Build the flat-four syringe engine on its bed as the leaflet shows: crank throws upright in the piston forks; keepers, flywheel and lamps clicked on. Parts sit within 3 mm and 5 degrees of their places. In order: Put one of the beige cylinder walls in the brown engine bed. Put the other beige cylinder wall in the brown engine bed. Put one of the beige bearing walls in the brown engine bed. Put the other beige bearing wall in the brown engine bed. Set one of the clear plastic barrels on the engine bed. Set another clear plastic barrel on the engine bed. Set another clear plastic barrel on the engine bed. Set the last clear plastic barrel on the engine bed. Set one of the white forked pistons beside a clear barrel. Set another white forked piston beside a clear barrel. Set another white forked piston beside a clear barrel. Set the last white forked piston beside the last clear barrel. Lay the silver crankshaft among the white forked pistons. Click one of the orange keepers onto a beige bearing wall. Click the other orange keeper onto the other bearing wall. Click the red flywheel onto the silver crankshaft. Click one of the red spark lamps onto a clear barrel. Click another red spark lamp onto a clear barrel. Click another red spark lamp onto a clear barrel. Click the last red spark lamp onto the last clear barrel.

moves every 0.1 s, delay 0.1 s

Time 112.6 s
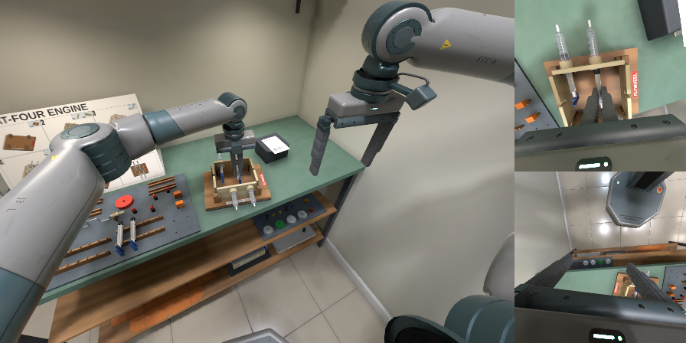C544 R551582336500600500402500479128e632527316 L483632383500600500598500522008e421561324 E487543

L499498501
hold
hold
hold
L497500507
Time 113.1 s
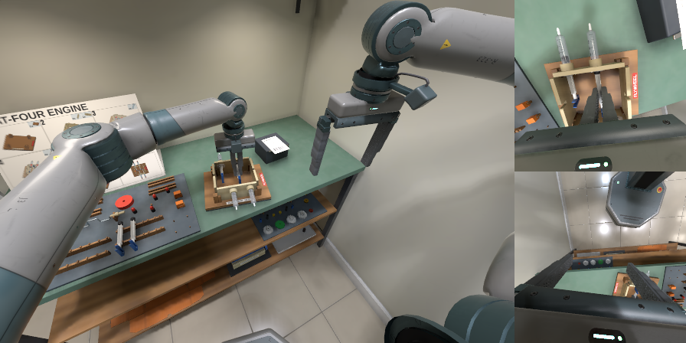C544 R551582336500600500402500479128e632527316 L483632384500600500598500521008e421561325 E487543

L496500515501500500500
L495501520502500501500
L495500519503500501500
L496500513
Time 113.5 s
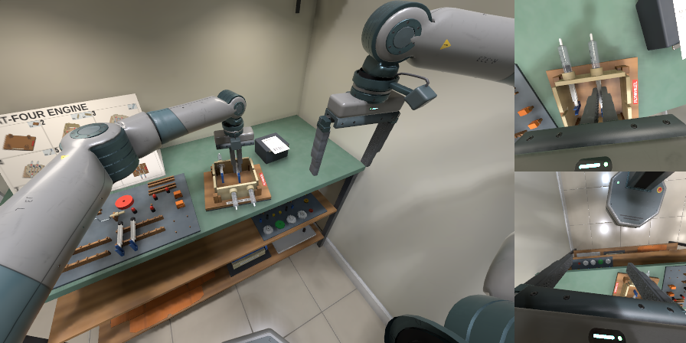C544 R551582336500600500402500479128e632527316 L482633389500600500598500522008e424561325 E487543

hold
hold
hold
hold
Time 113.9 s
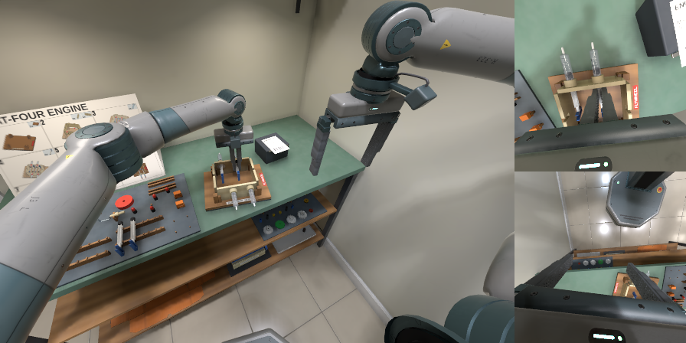C544 R551582336500600500402500479128e632527316 L481633392499600502598500521008e426561325 E487543

L499499498500500500511
hold
hold
hold
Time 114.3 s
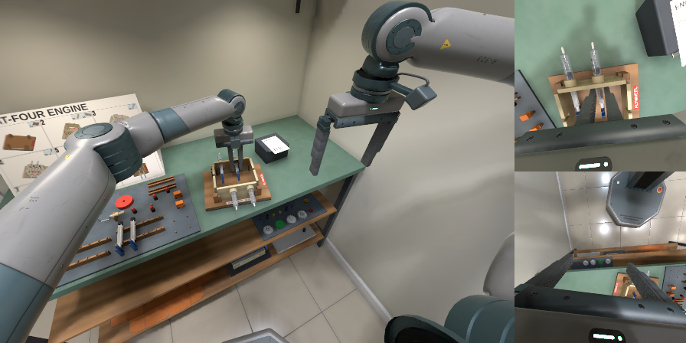C544 R551582336500600500402500479128e632527316 L481633392499600502598500521019e426561325 E487543

L499493499
L500482499
L498473497
L494471494
Re499501501 L487476488500499500500e483485497
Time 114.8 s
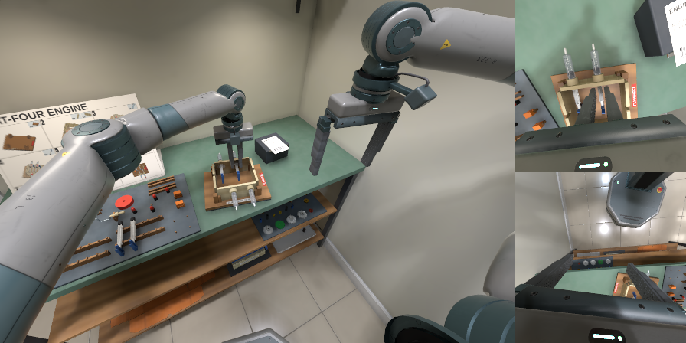C544 R551582336500600500402500479128e632527316 L481628392499600502598500521019e426559325 E487543

L480480483500498500500
L472485475500498499500
L464490468499497499500
L455494461499496499500
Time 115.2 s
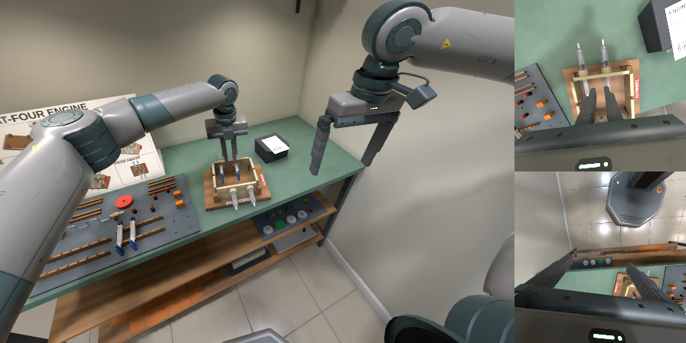C544 R551582336500600500402500479128e632527316 L475621387499600503597500523019e416554324 E487543

L448498454499496500500e435500475
L443503449499495500504e433501470
L440506447498495500500
L439510446498495500500
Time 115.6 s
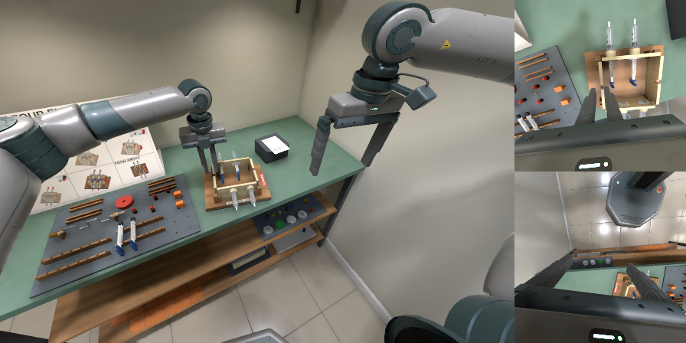C544 R551582336500600500402500479128e632527316 L458620372499600503596500528021e393554315 E487543

L438511446498495499500
L438513445498495499500
L438514446498495500500e443507448
L440515447498495500500
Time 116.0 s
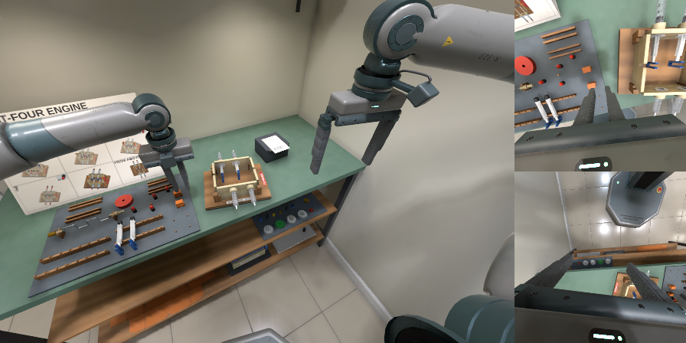C544 R551581336500600500402500479128e633527316 L437623354500600502594499534023e370555300 E487543

L442515449498495500500
L448515453498495500500
L455513459499496500500
L465511467499497500500
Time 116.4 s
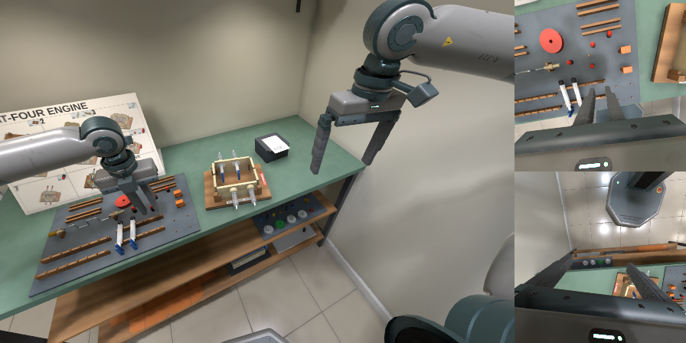C544 R552581336500600500402500479128e633527316 L416628337500600501592499539023e352558281 E487543

L473508476
L483505484
L491502492
hold
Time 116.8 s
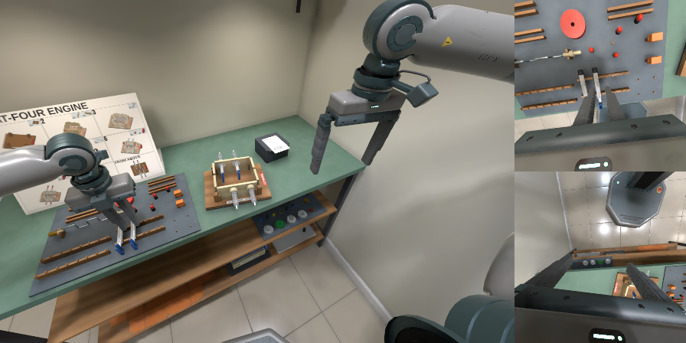C544 R552581336500600500402500479128e633527316 L406632328500600500591499542023e345560268 E487543

hold
hold
hold
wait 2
L501499499
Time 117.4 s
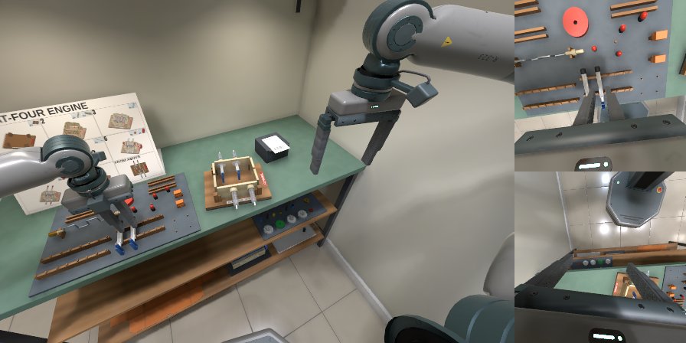C544 R552581336500600500402500479128e633527316 L405632327500600500591500542023e345560268 E487543

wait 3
L500508499e502501503
L500517499
L500521499
L500519499
